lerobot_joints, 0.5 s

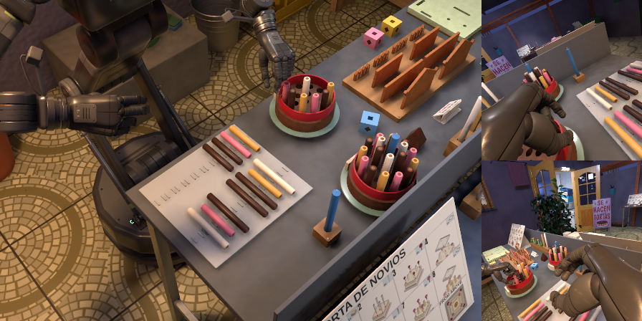R joints 24 64 -4 107 121 -63 5, 411 -247 1157, -15 78 -61, 88 39 28, 24, tips 15 27 124, 23 66 126, 7 66 125, -10 40 66, -21 39 60. L joints 49 64 -79 132 4 -48 89, 414 151 944, 30 -32 -90, -93 12 -35, 12, tips 15 -28 124, 15 -66 126, 7 -43 74, -10 -40 66, -22 -39 60. Torso joints 354. Base. Camera 1104 -602 1932, -45 42 -79, 68 73 0
{"right_j1.pos": 23.9, "right_j2.pos": 63.8, "right_j3.pos": -4.2, "right_j4.pos": 106.6, "right_j5.pos": 120.9, "right_j6.pos": -62.9, "right_j7.pos": 5.0, "right_grip.pos": 25, "right_thumb_x.pos": 14.9, "right_thumb_y.pos": 26.9, "right_thumb_z.pos": 123.9, "right_index_x.pos": 23.2, "right_index_y.pos": 65.6, "right_index_z.pos": 125.5, "right_middle_x.pos": 6.6, "right_middle_y.pos": 65.9, "right_middle_z.pos": 125.3, "right_ring_x.pos": -9.6, "right_ring_y.pos": 40.0, "right_ring_z.pos": 66.0, "right_little_x.pos": -21.4, "right_little_y.pos": 38.9, "right_little_z.pos": 59.6, "left_j1.pos": 48.9, "left_j2.pos": 64.3, "left_j3.pos": -78.9, "left_j4.pos": 131.7, "left_j5.pos": 3.5, "left_j6.pos": -48.3, "left_j7.pos": 89.2, "left_grip.pos": 12, "left_thumb_x.pos": 14.9, "left_thumb_y.pos": -27.6, "left_thumb_z.pos": 124.2, "left_index_x.pos": 15.2, "left_index_y.pos": -65.7, "left_index_z.pos": 125.6, "left_middle_x.pos": 6.7, "left_middle_y.pos": -43.2, "left_middle_z.pos": 73.9, "left_ring_x.pos": -10.1, "left_ring_y.pos": -40.3, "left_ring_z.pos": 65.8, "left_little_x.pos": -21.6, "left_little_y.pos": -39.1, "left_little_z.pos": 59.6, "t1.pos": 353.9, "forward.pos": 0.0, "left.pos": 0.0, "turn_left.pos": 0.0}

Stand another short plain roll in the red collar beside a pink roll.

{"right_j1.pos": 23.9, "right_j2.pos": 63.8, "right_j3.pos": -4.2, "right_j4.pos": 106.6, "right_j5.pos": 120.9, "right_j6.pos": -62.9, "right_j7.pos": 5.0, "right_grip.pos": 25, "right_thumb_x.pos": 14.9, "right_thumb_y.pos": 27.0, "right_thumb_z.pos": 123.9, "right_index_x.pos": 23.2, "right_index_y.pos": 65.6, "right_index_z.pos": 125.5, "right_middle_x.pos": 6.6, "right_middle_y.pos": 65.2, "right_middle_z.pos": 125.2, "right_ring_x.pos": -9.6, "right_ring_y.pos": 40.0, "right_ring_z.pos": 66.1, "right_little_x.pos": -21.2, "right_little_y.pos": 38.8, "right_little_z.pos": 59.6, "left_j1.pos": 48.5, "left_j2.pos": 60.3, "left_j3.pos": -86.1, "left_j4.pos": 130.4, "left_j5.pos": -11.4, "left_j6.pos": -42.2, "left_j7.pos": 68.4, "left_grip.pos": 12, "left_thumb_x.pos": 14.8, "left_thumb_y.pos": -27.8, "left_thumb_z.pos": 124.2, "left_index_x.pos": 15.1, "left_index_y.pos": -65.5, "left_index_z.pos": 125.6, "left_middle_x.pos": 6.6, "left_middle_y.pos": -43.5, "left_middle_z.pos": 74.1, "left_ring_x.pos": -10.2, "left_ring_y.pos": -40.0, "left_ring_z.pos": 65.6, "left_little_x.pos": -21.3, "left_little_y.pos": -39.2, "left_little_z.pos": 59.8, "t1.pos": 354.0, "forward.pos": -0.1, "left.pos": 0.1, "turn_left.pos": 0.0}
